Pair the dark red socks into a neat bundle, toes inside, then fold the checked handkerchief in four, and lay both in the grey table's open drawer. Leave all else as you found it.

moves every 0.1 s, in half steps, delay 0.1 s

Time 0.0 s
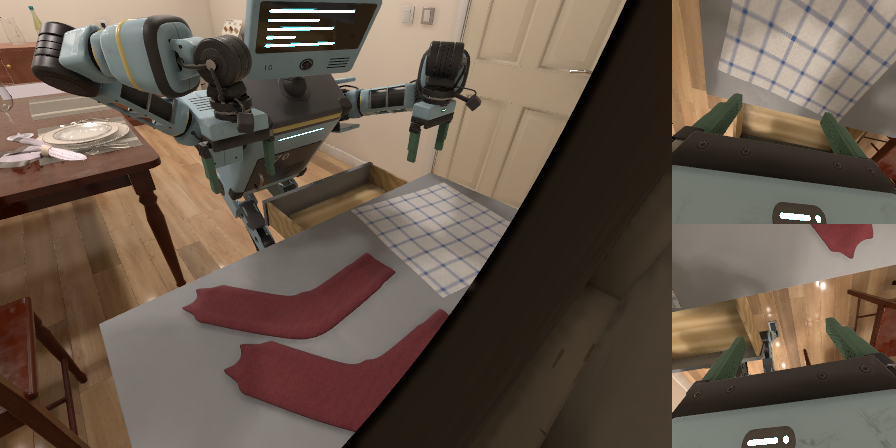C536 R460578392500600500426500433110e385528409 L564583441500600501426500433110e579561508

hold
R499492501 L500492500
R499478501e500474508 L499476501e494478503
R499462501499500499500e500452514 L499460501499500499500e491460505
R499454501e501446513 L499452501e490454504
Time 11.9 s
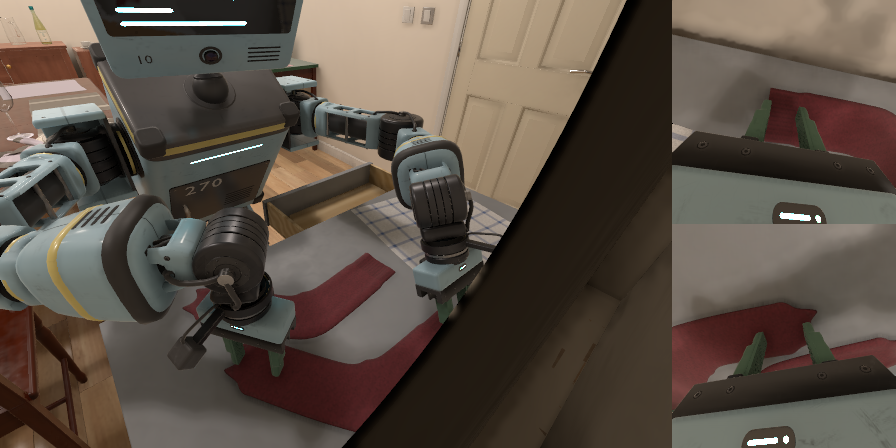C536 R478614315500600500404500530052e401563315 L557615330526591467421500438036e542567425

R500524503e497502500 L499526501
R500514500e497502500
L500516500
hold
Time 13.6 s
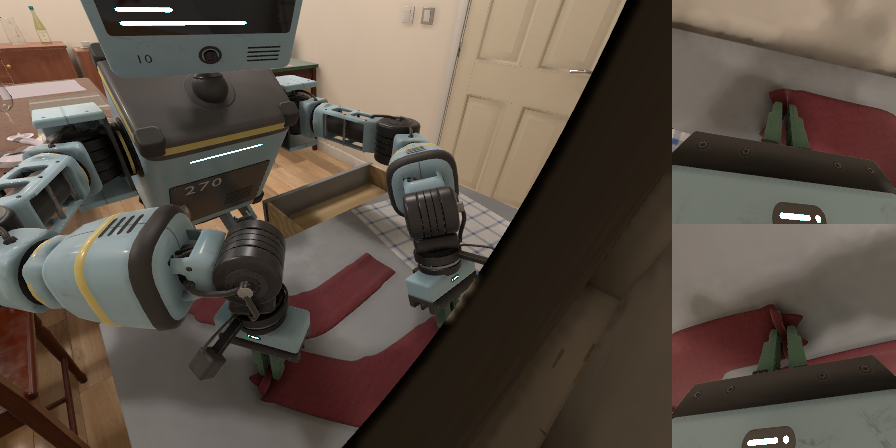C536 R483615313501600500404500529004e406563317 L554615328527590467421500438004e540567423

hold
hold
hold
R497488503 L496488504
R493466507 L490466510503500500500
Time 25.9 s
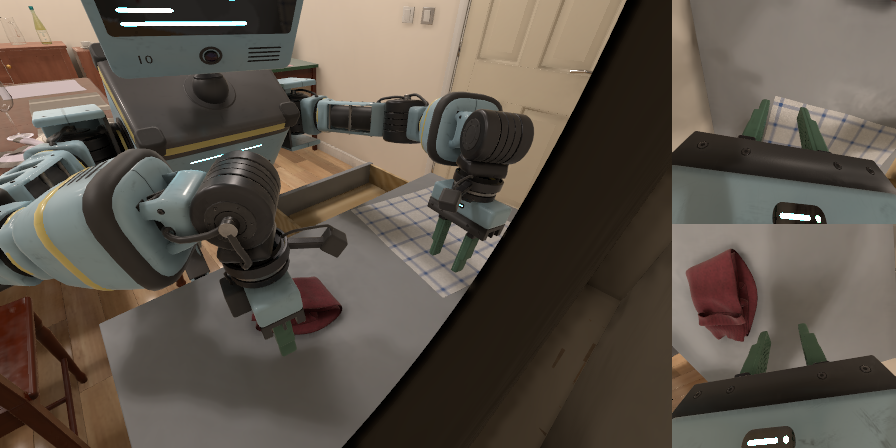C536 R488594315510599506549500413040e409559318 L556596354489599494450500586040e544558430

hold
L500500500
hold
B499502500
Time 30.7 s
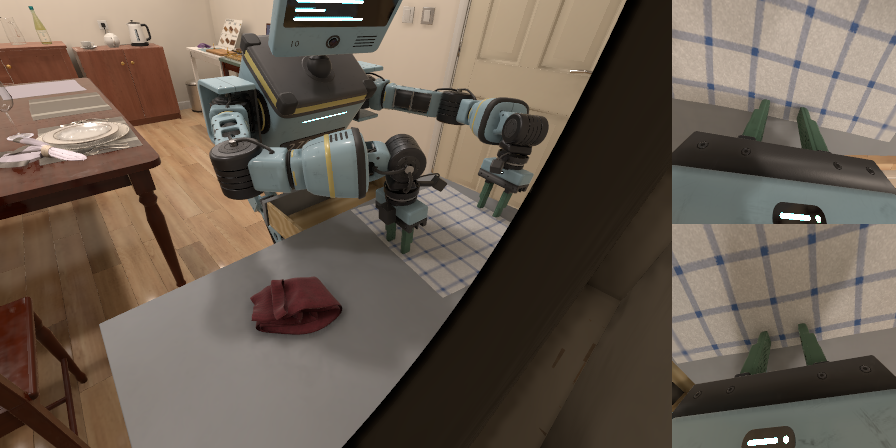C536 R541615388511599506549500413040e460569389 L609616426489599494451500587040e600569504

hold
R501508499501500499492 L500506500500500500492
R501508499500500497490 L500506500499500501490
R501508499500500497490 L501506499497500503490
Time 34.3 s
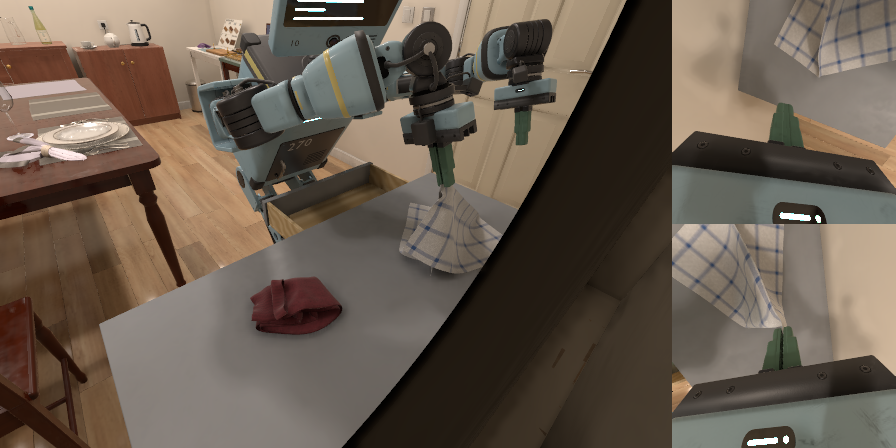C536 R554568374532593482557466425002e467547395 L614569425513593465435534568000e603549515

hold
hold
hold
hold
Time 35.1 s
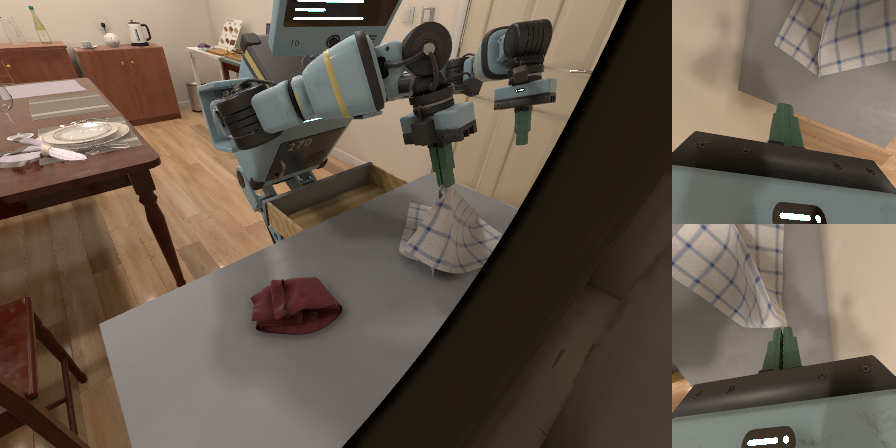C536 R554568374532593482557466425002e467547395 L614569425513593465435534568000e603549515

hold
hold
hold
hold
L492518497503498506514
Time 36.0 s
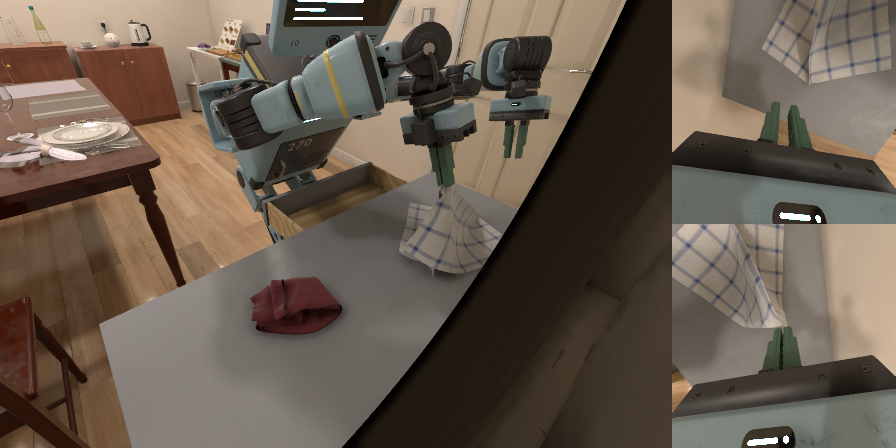C536 R554568374532593482557466425002e467547395 L608581422500595468430523567018e603555512

L460582478505498528512
L461580479503498530500
L462578480503498527504
L468564483501500521500
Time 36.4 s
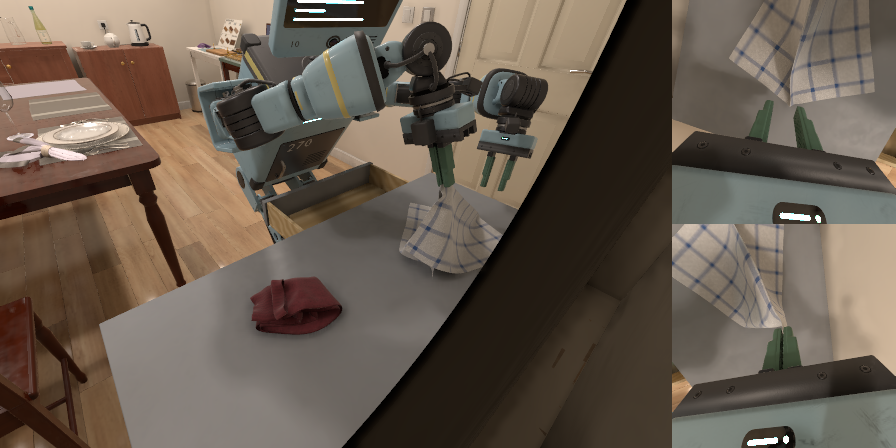C536 R554568374532593482557466425002e467547395 L599601417479593471425504567034e602566508

L478544488500500514500
L489522494500500508500
L496508498
hold
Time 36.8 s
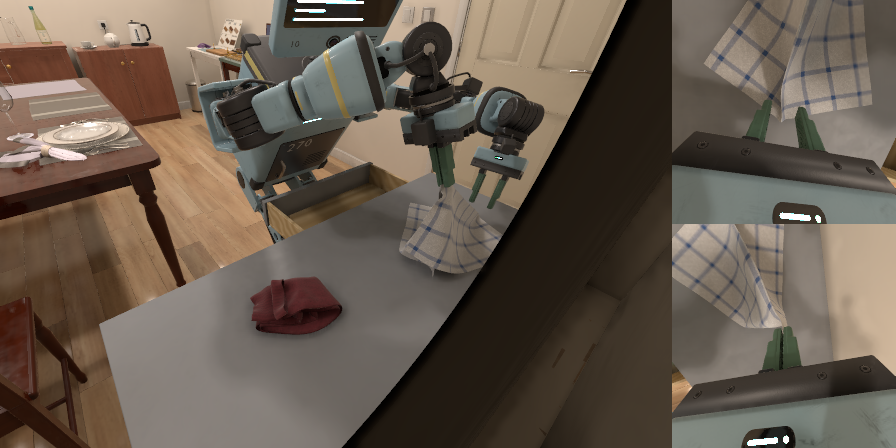C536 R554568374532593482557466425002e467547395 L596605416474592471425500567034e601570507

hold
L500512500
L497528500e503504506
L497538500e501514504
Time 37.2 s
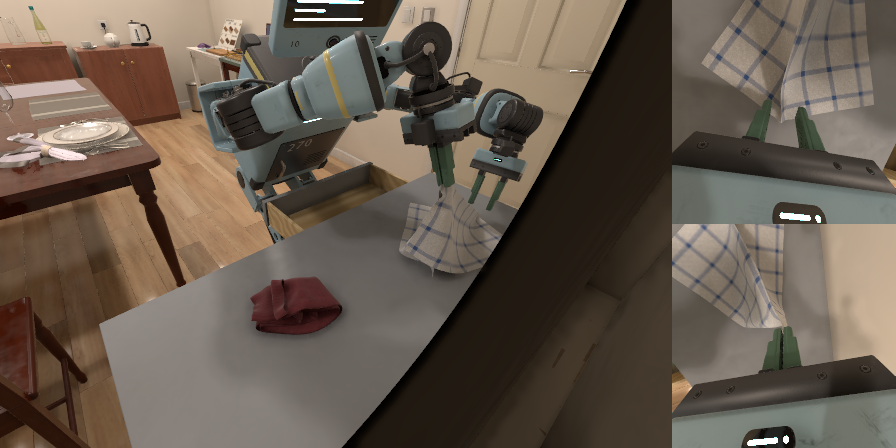C536 R554568374532593482557466425002e467547395 L596608416474592471425500567034e602571507

L500538500e501518504
L499536501
L500526500
L500514500
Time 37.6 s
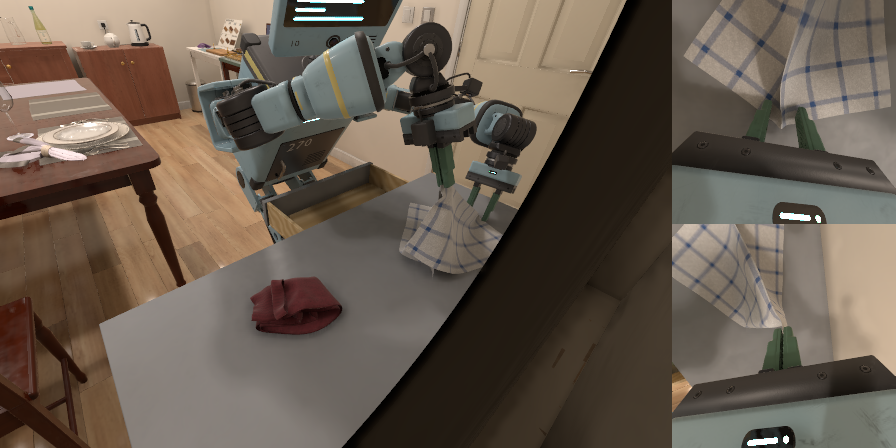C536 R554568374532593482557466425002e467547395 L596616416474592471425500567034e602575508

hold
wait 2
L500504500501500499490
L500504500501500499490
L500504500503500497490
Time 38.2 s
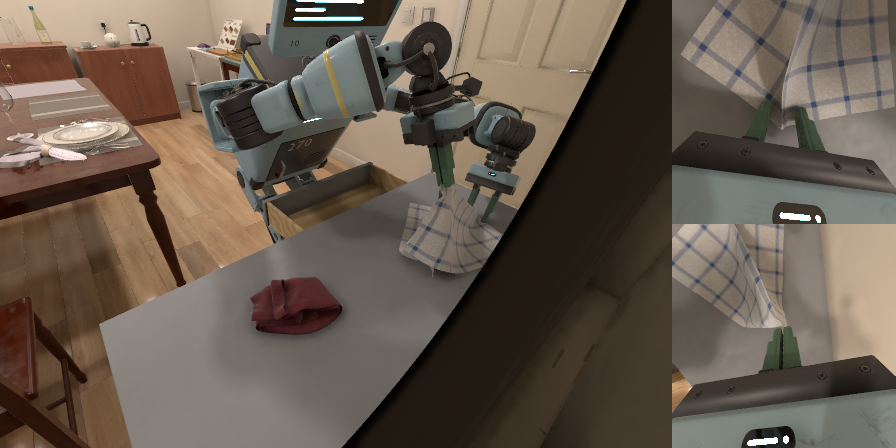C536 R554568374532593482557466425002e467547395 L596616416474592471425500567024e602575508

L500504500503500497490
hold
L500504500501500499493
hold
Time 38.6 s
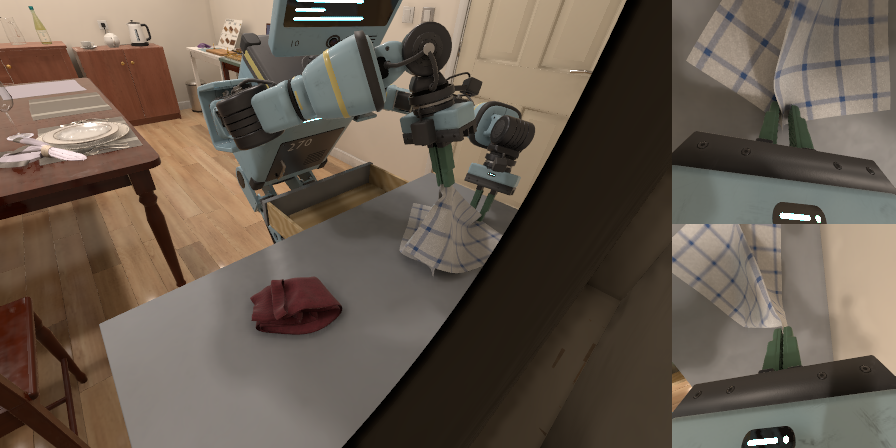C536 R554568374532593482557466425002e467547395 L596616416476593472425500567008e601574507

L500504500503500497495
hold
hold
hold
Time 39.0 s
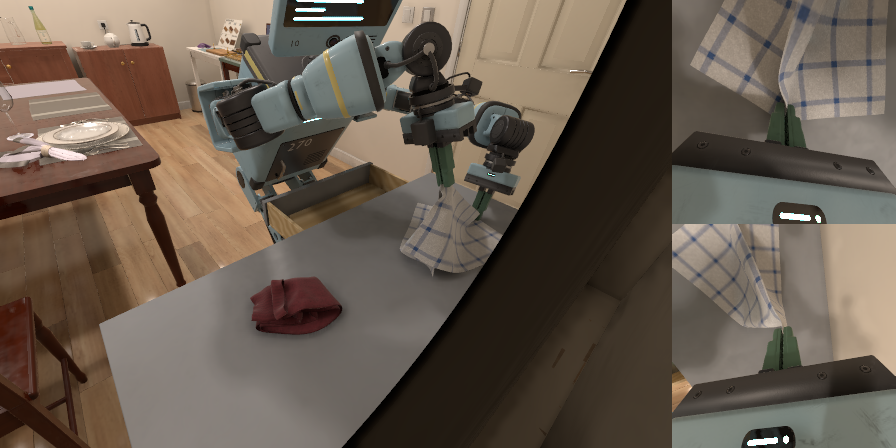C536 R554568374532593482557466425002e467547395 L596616416477594473426501567002e601574507

L500502500
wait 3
L510480505500500494500
L519454512500500489500
L528432515498502483500
L531424518498502480500
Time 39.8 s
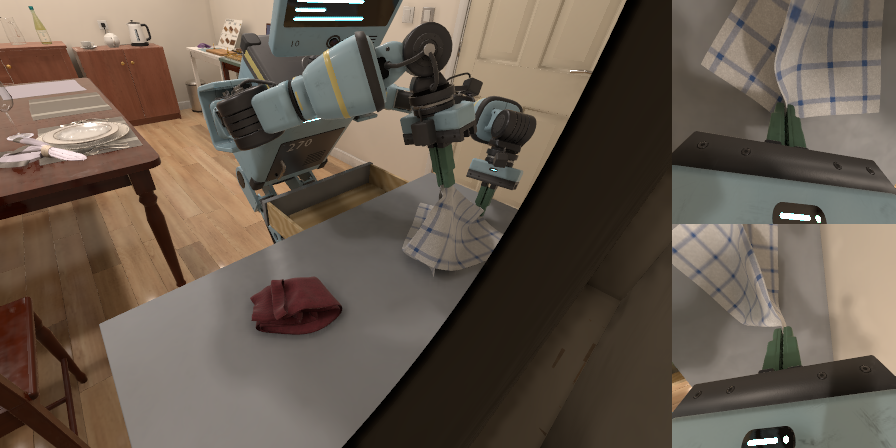C536 R554568374532593482557466425002e467547395 L599609418482595473426505567002e602569508

L532418517496502479500
L529418514496502481500e502450514
L528420512496502481500e501450516
L524422511495502480500e500454511
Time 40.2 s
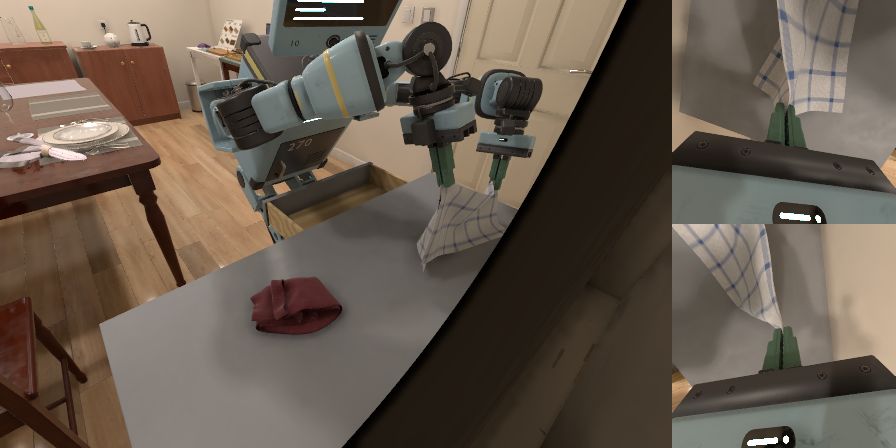C536 R554568374532593482557466425002e467547395 L605591421496595470429518568002e603558511

L521426508496502481500e497458508
L520422506495502483500
L515434505496502484500
L514444503496502487500
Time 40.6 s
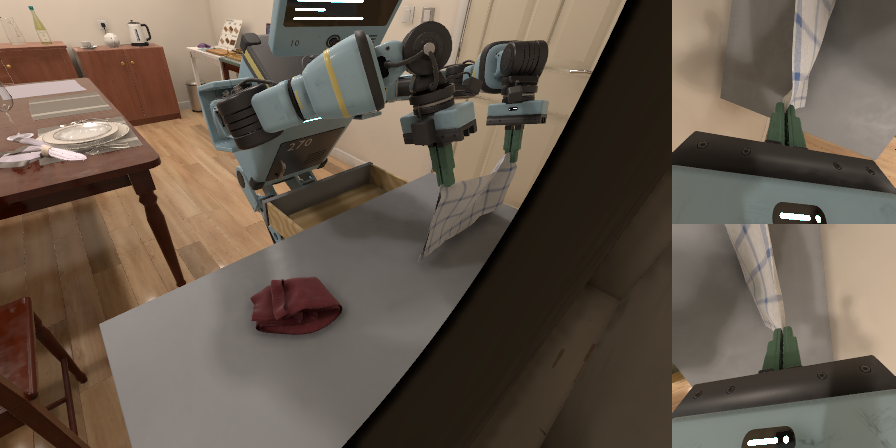C536 R554568374532593482557466425002e467547395 L610575423508594467433530568002e602550513

L508468500497502491500
hold
hold
hold
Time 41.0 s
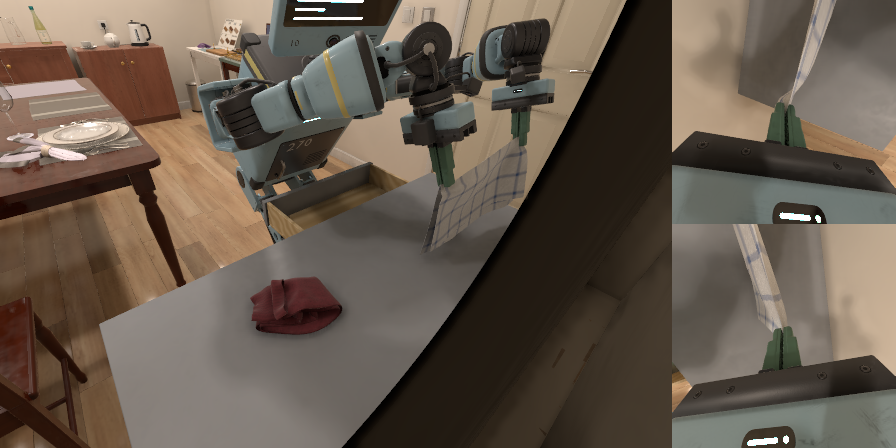C536 R554568374532593482557466425002e467547395 L611569423513593466435534568002e601548513

hold
hold
hold
hold
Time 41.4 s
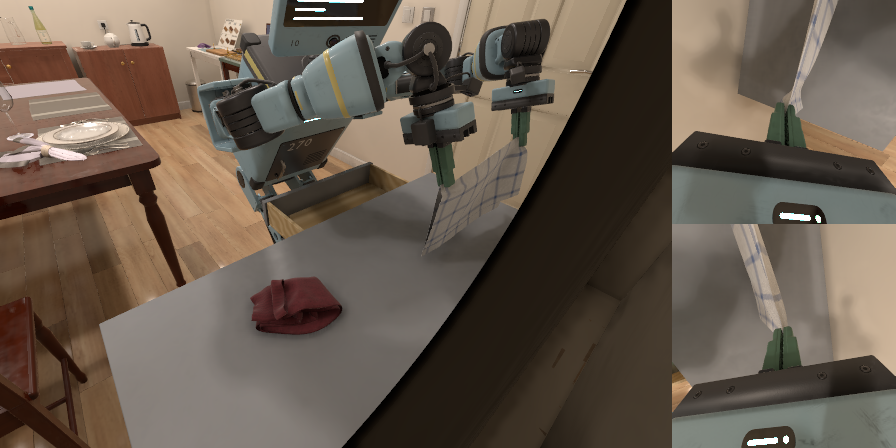C536 R554568374532593482557466425002e467547395 L611569423513593466435534568002e601548513

hold
hold
hold
hold
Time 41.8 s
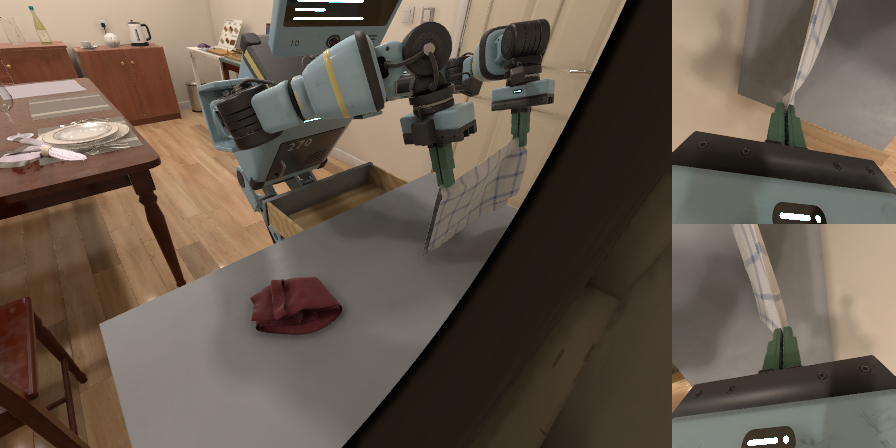C536 R554568374532593482557466425002e467547395 L611569423513593466435534568002e601548513

hold
hold
hold
hold
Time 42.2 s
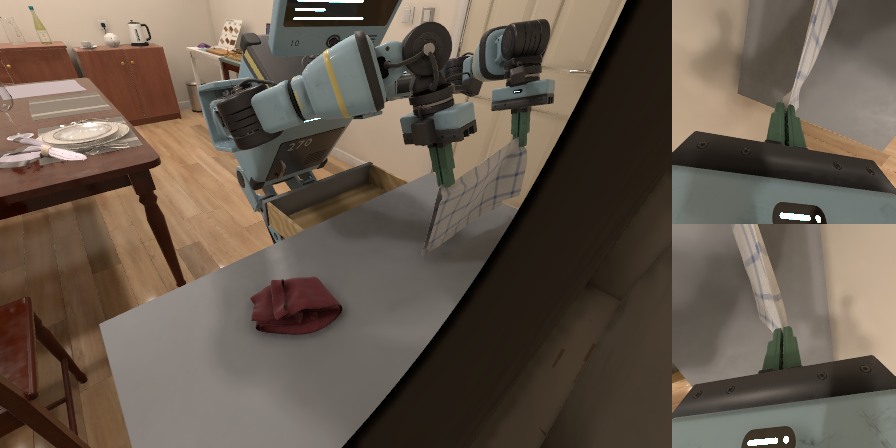C536 R554568374532593482557466425002e467547395 L611569423513593466435534568002e601548513

R487510515 L487508515
R472520532 L472520532
R460534545 L460532548
R453544555e446518477 L453544555
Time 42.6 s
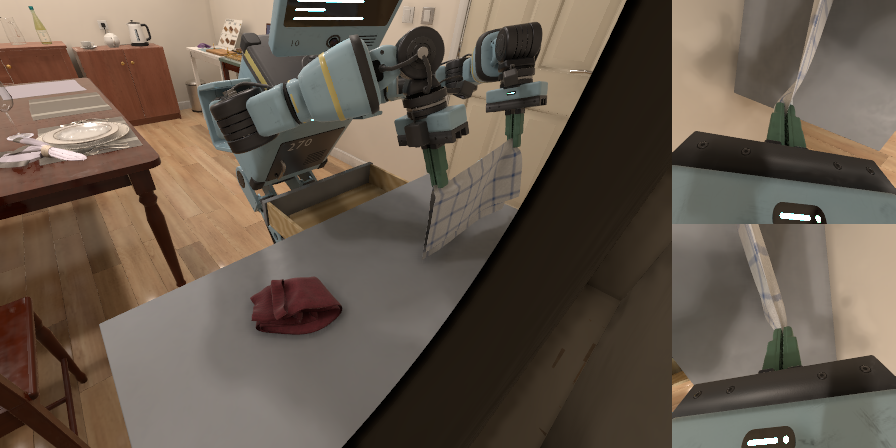C536 R551571378533593482557465426002e460550391 L607572427513593465435535568002e605551519

R450554558 L452556556
R452560556 L452560556e520524550
R452564556 L453562555
R452564556503498500500 L453562555
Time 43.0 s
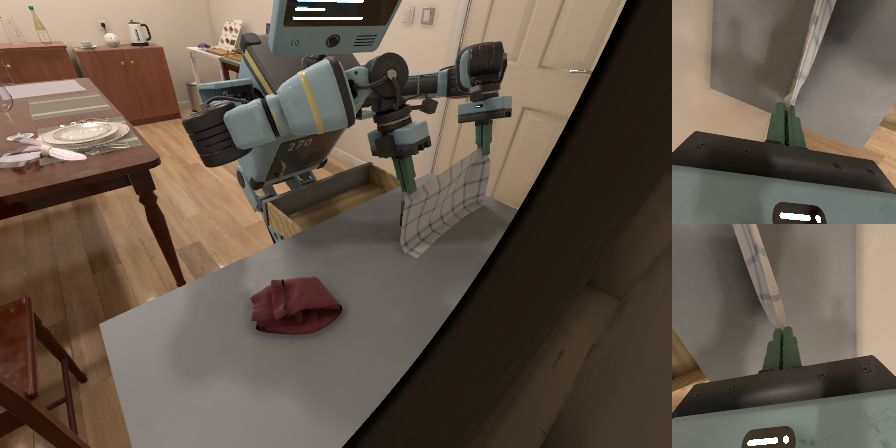C536 R539585392533593482557465426002e449555387 L596586441513593465436535568002e610557531

R453564555 L453564555
R452562554 L453564555
R453562555 L454564554
R454562554 L454562554e506520536
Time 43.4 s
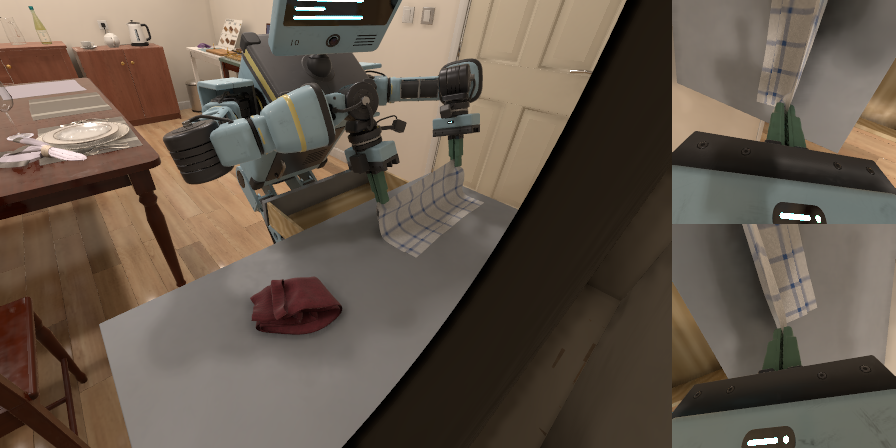C536 R528599404533593482557466426002e441562385 L585600453513593465435534568002e612564540

R455560551e475522496 L456560552
R457556548e479518498 L459554547
R466546540 L468546539
R475536529501500501522 L475536529500500500522
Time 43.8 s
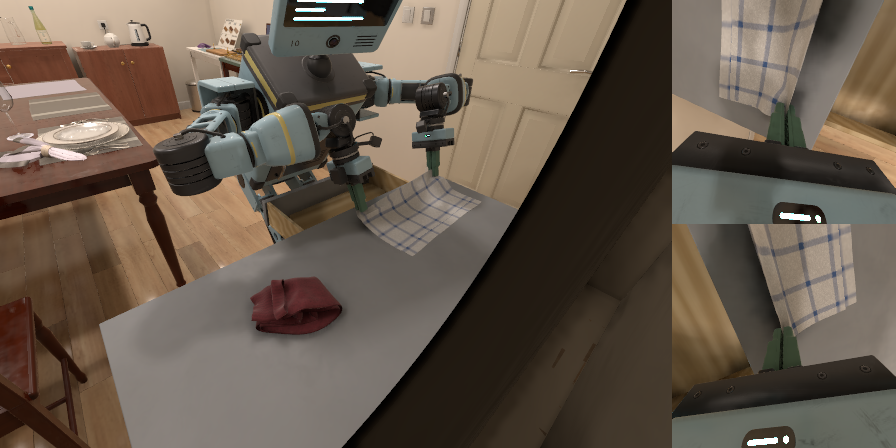C536 R520611415533593482557466426002e437567385 L577612463513593465435534568002e613568546

R481518521 L481518523
R484504518 L485502517
L491498508
R497498503 L497500503
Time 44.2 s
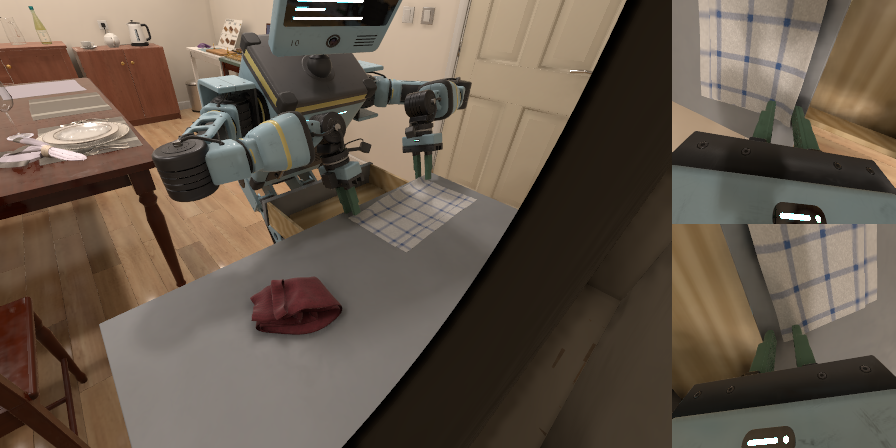C536 R516613418532593483557466425024e436569385 L573614467513593465435535568024e613569547

hold
hold
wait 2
R496480507504500504500 L496480504505502506500
R493458512510502507511 L494458503511506509511
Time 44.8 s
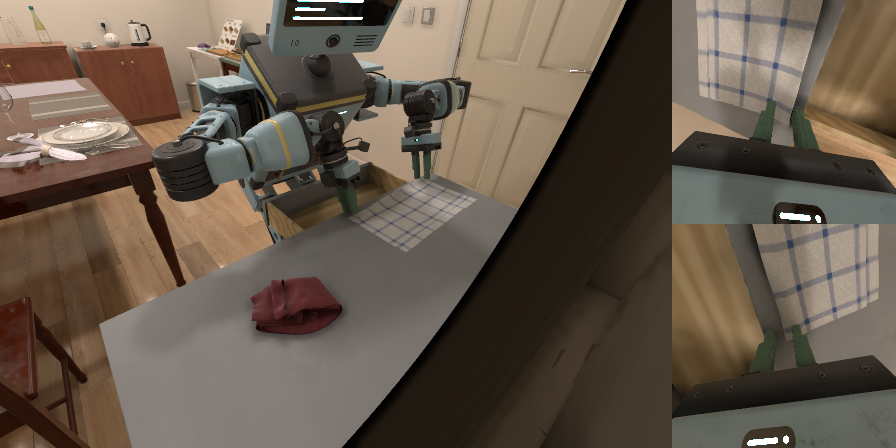C536 R516612419532593483558467425024e436567385 L573613468512593466435533569024e613568547

R500444511512512510500 L509444478512516507500
R510440507514522509522 L527440447514526506517
R521442508512530507500e538458505 L541440426514534506500
R522450512513536505500 L542448416513540505500
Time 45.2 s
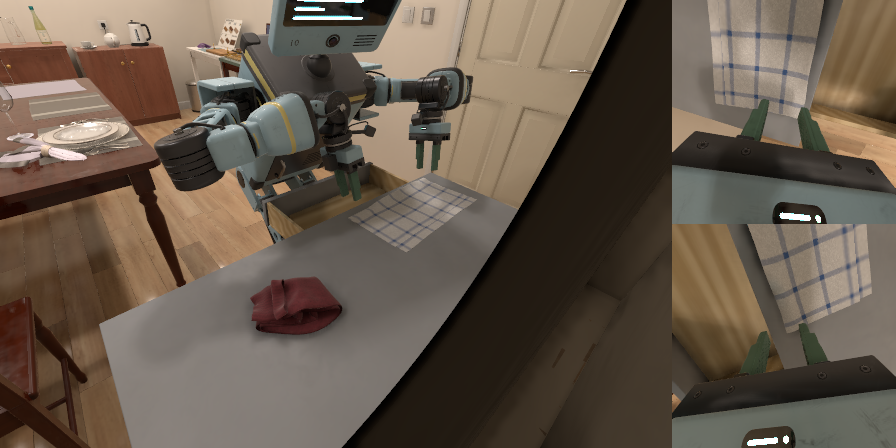C536 R517600421524596489550478416046e442560386 L577601460503597475445523580046e612563538

R520470525511544503500 L531472416511548500500e481482419
R520492536508550500500 L520492416510552499500e476486416
R523504542507552499500 L512504420507554496500
R526506542507552499500 L508508424506554495500
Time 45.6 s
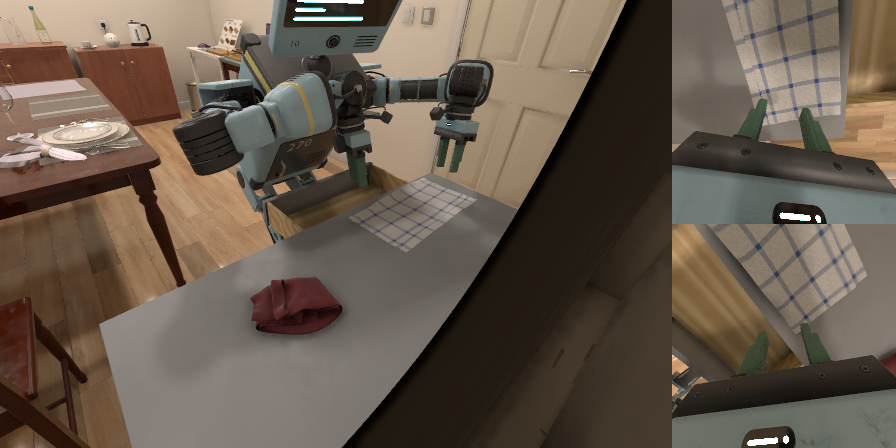C536 R522595428519598489514486402046e453555388 L583596440493599485482513598046e607560520

R530506538507552499500 L499510429507554493500
R537506534507552496500 L492508433506554492500
R542506530506552495500 L488508435504554493500
R544506527506552495500e552486523 L485508437504554493500
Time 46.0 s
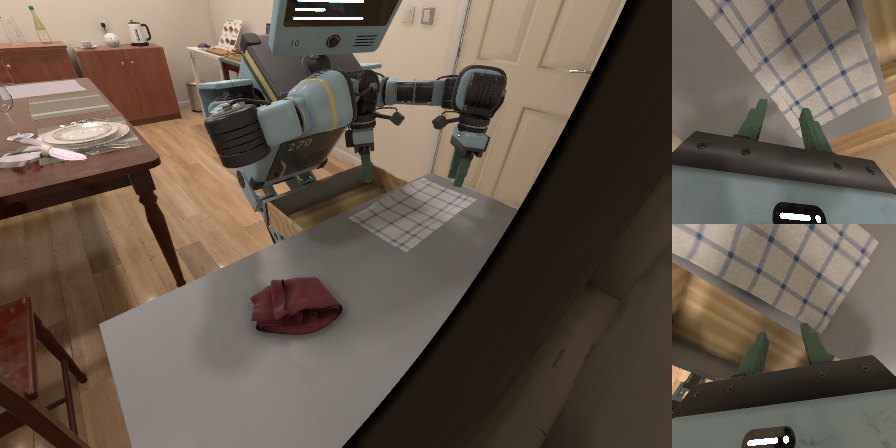C536 R529596435516598488480491402046e465554392 L582597427492599492519509598046e598560503

R548506518506552495500 L482510446505554490500
R549504511504552493500 L479508451502554490500
R551506507504550493500 L476508457502552490500
R549506506504546493500 L477506461502548490500
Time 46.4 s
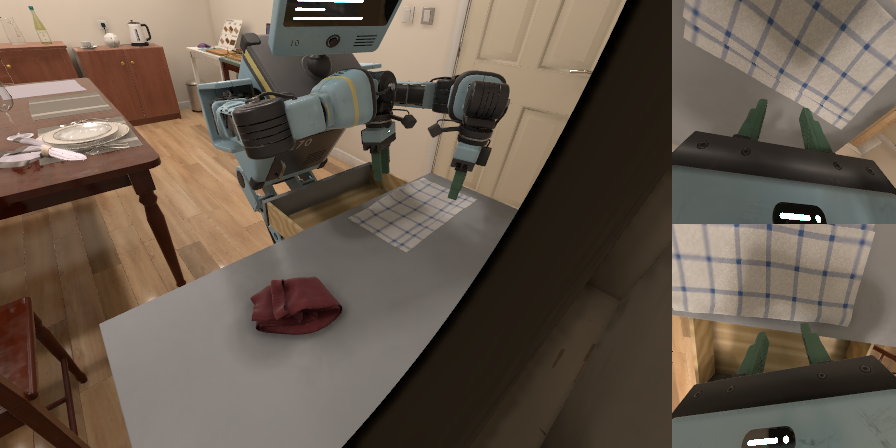C536 R541597439514598486439497421046e476552398 L577599414496600499560503580046e587559490

R539504504503538494500 L481504471502538493500e464492471
R527502502500526494500 L486504480500526494500e476490484
R514500500500512497500 L495502489497514497500
hold
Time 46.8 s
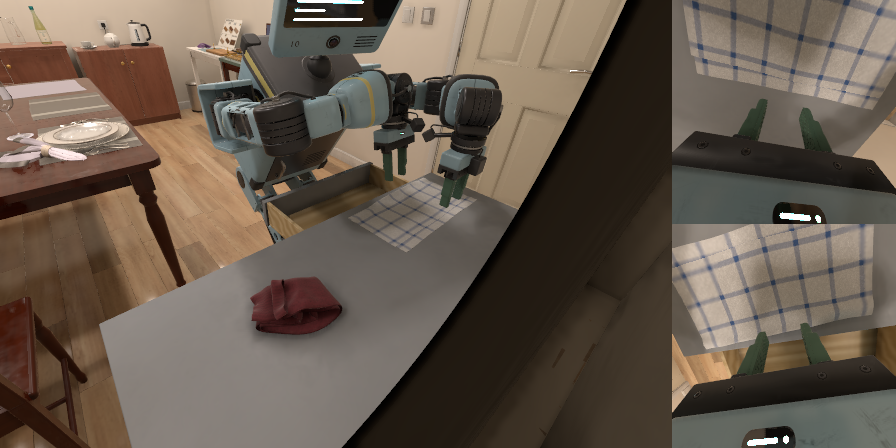C536 R547598440514598484424500435046e480552401 L574599409500600500576500565046e581557485

R500502500500500500500 L500500500500500500500
L500500500
hold
R500502500 L500502503
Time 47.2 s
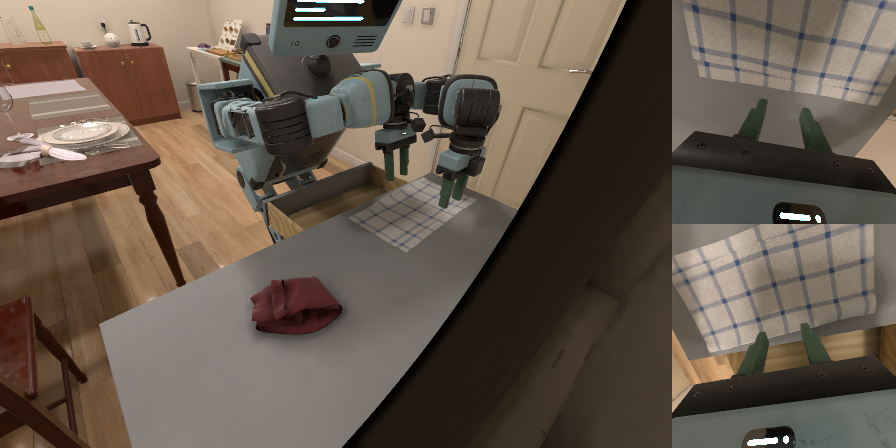C536 R547598440513598484424500435046e480552401 L574599409500600500576500565046e581557485

R499512501500498500500 L497514506504498504500
R497526503500496500500 L494526511511496509500
R497540503500496500500 L490540518517494515500
R496548504500494500500 L489548524519494518500
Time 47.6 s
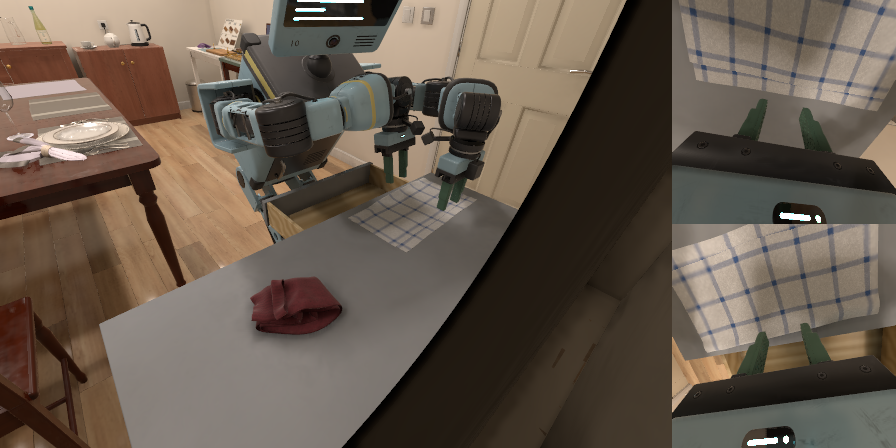C536 R547603440514598484425500433046e480555400 L573605411494600507574500567046e580561484

R496552504501494499500e497524494 L489552521518496516500
R497550503501496499500 L492548515512496510500
R499538501 L496538507507498507500
R499528501 L500530503
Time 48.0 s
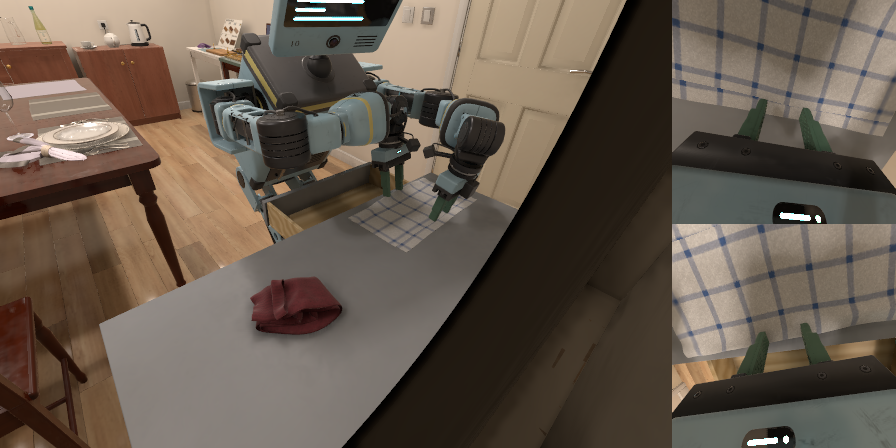C536 R546613441515598485427500431046e480561399 L571614415485598516572500569046e580567483

R500516500 L500516500500500500500
hold
hold
R500508500499500501492 L500508500500500500490
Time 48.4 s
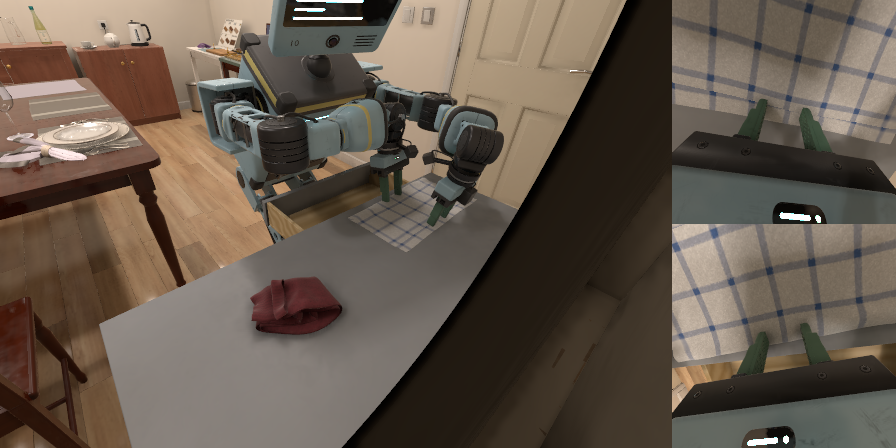C536 R546615441515598485427501431046e480561399 L571616415485597516572500569046e579568483

R500508500497500500490 L500508500499500499490
R499508499497500500490 L500508500499500499490
R499508499497500500490 L500508500499500499490
hold
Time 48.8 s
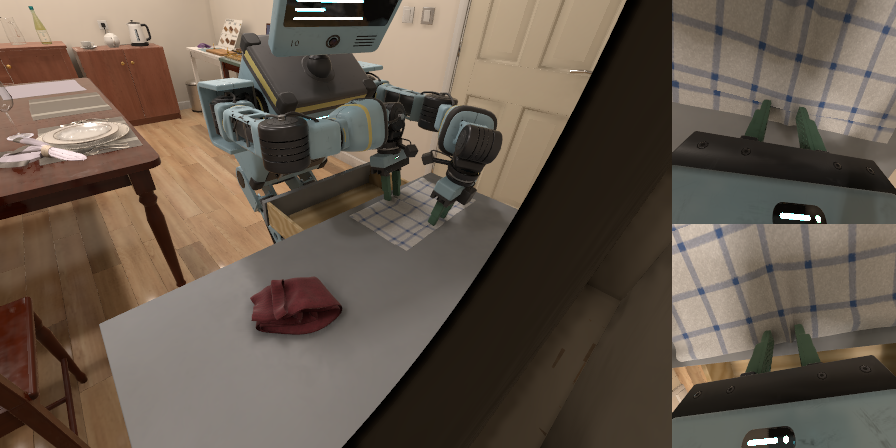C536 R547615441516597484427501431027e480561399 L571616415486598515572500569030e580568483

R499508499499500499490 L500508500499500499490
R497508497499500499490 L500508500499500499490
R499508496497500500495 L500508500499500499494
R500508497
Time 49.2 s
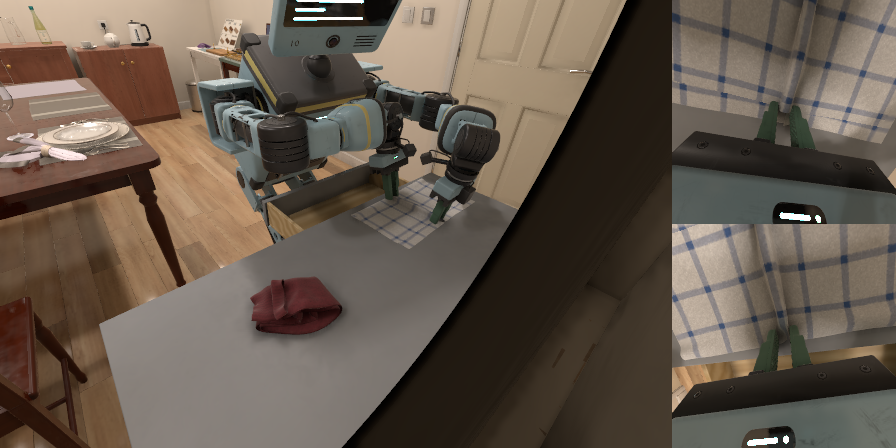C536 R546615441518597482427501431013e480561399 L571616415487598514572500569018e581568484

R500508500497500500495 L501508499499500499491
L503508500
R499508499499500499500 L503508500499500499495
R499508499499500499500 L503508500499500499495
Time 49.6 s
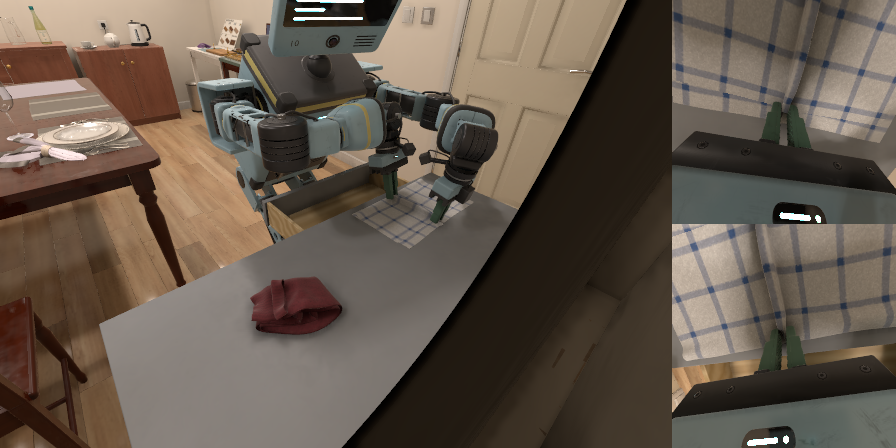C536 R546615441519596481428501431009e480561399 L571616415488598513573500569009e582568485

L501508499499500499495
R499506499499500501500 L501506499499498499495
hold
L501506499500500500500
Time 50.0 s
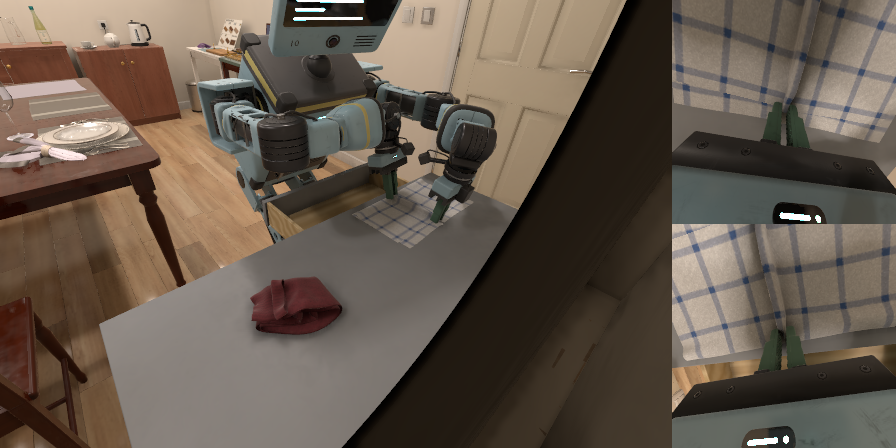C536 R546615441520596480428500431009e480561399 L571616415489599512572500569009e583568485

hold
hold
R500488500 L501486499
R499466499 L501466499
R501442499500500500495 L500442500e496464498
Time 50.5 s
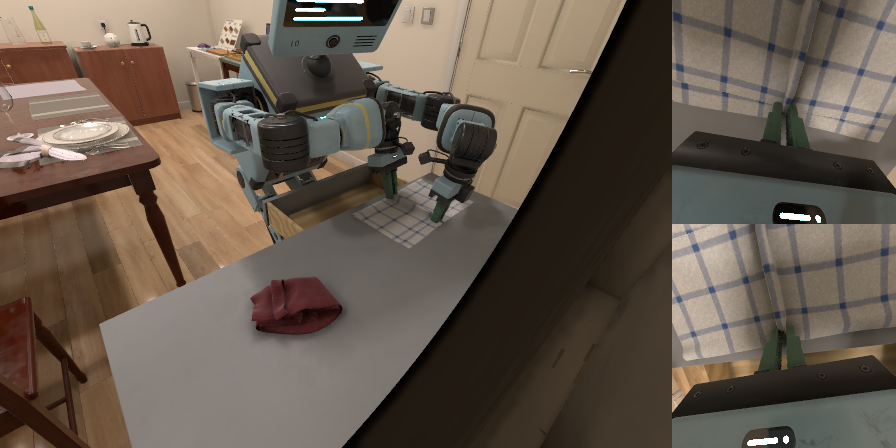C536 R546613441519596480428500431006e480559399 L571614415488599512572500569008e582567485

R500432500e496458507 L499430501e493456498
R500438500 L500438500
R500452500 L500454500
R500476500 L500476500
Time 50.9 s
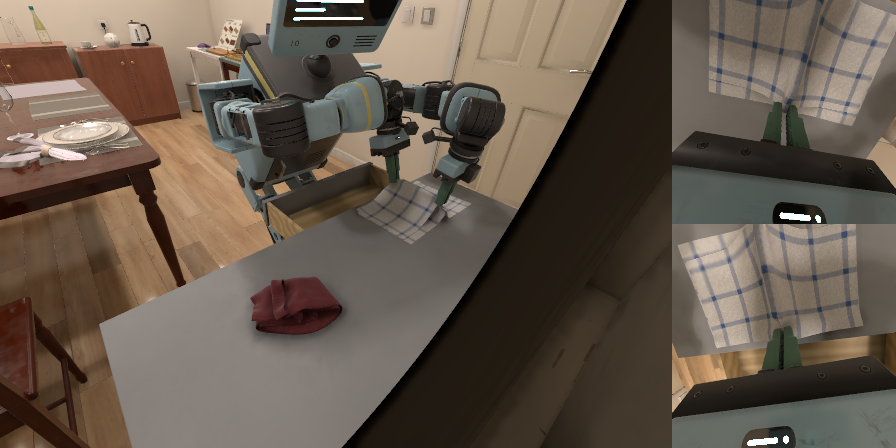C536 R546598441520596480428500431003e479552400 L571600415489599512572500569008e581559484

L500492500
R500500500
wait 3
L500502500
L497512503503500503500
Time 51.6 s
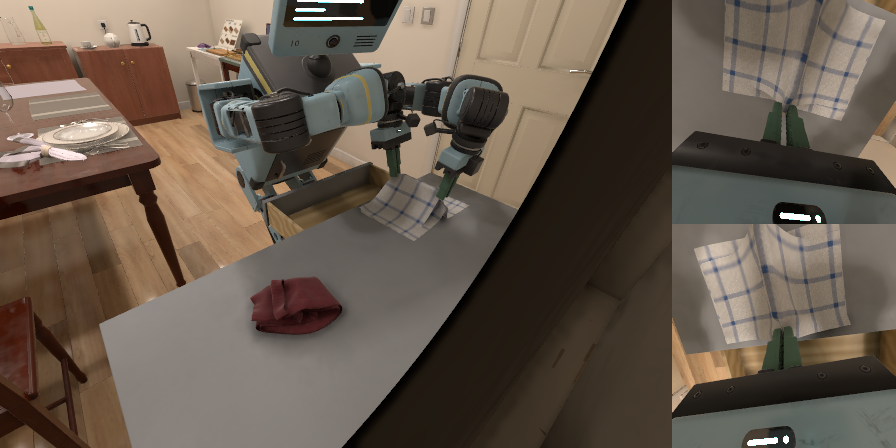C536 R546597441519596480428500431003e479551400 L571599415489599512572500569008e580558484

L493522507504500504500
L490526507505500506500
L490526507505500506515
L493518507504500504512
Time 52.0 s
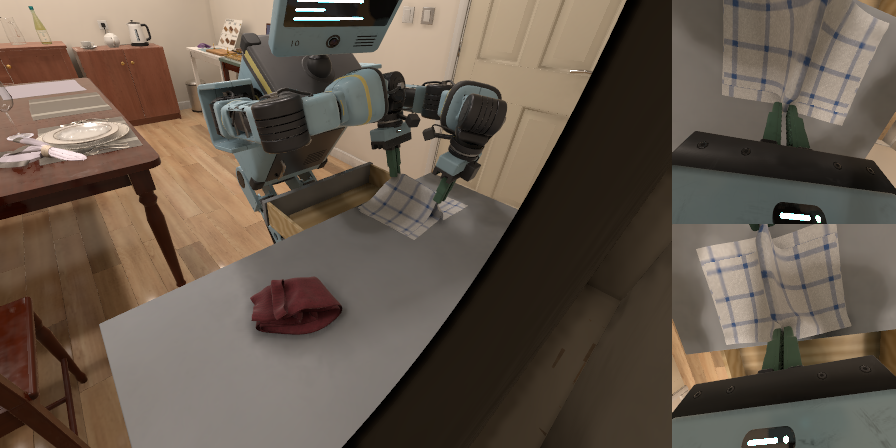C536 R546597441519596480428500431003e479551400 L569603416485598515572500569008e581562484

L498510507501500501530
L501506504
L501504504
hold
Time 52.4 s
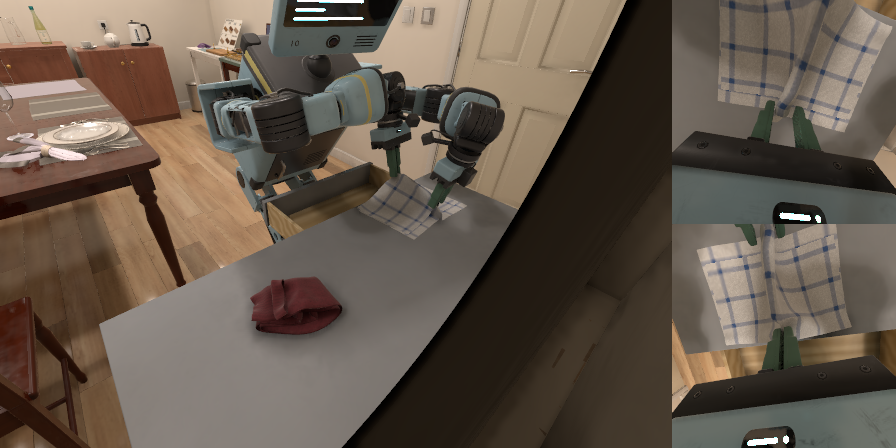C536 R546597441519596480428500431003e479551400 L569606418484597516572500569040e582563485

hold
hold
hold
hold
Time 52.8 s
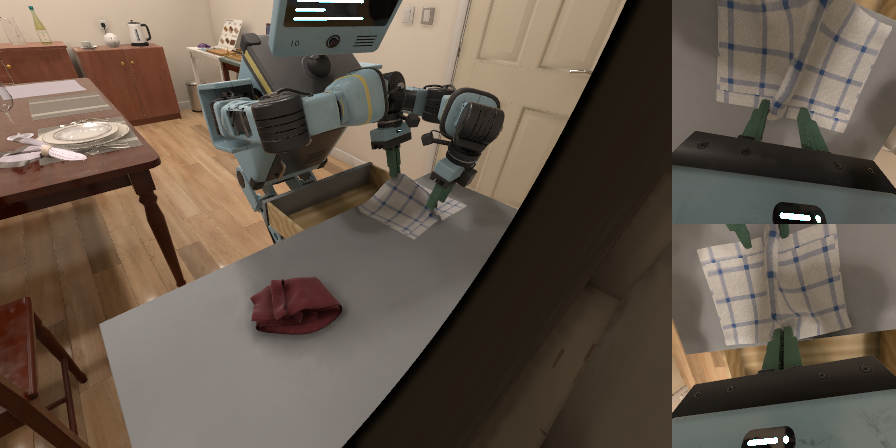C536 R546597441519596480428500431003e479551400 L569606418484597516572501569040e582563485

hold
L490508504500500500504
L481516509
L484522509
